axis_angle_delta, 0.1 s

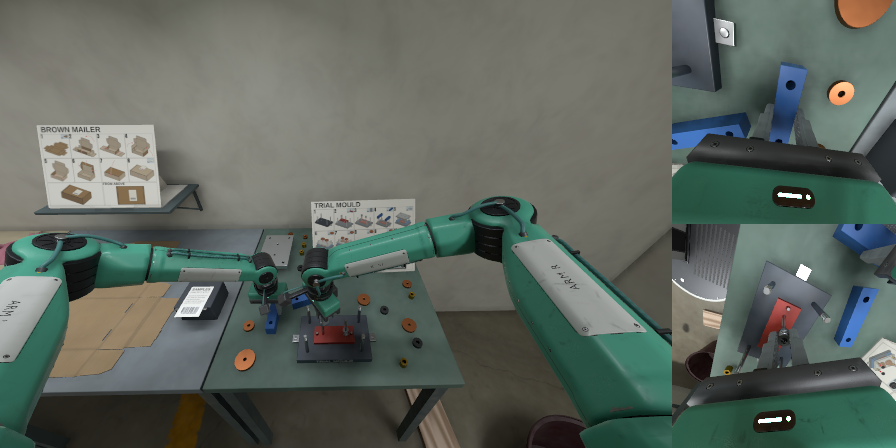R 503 35 124, 0 -1 -100, 81 58 -1, 17. L 584 207 33, 0 1 -100, -1 100 1, 30. Base. Camera 144 0 719, 81 -1 -59, -1 -100 0

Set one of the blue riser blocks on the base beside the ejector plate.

right position: 0.0 0.0 -0.3; rotation: 0.99 0.04 0.12 0.1; gripper: 0.0
left position: 0.0 0.0 0.0; rotation: 0.68 -0.72 0.17 0.1; gripper: 0.0
base: 0.0 0.0 0.0
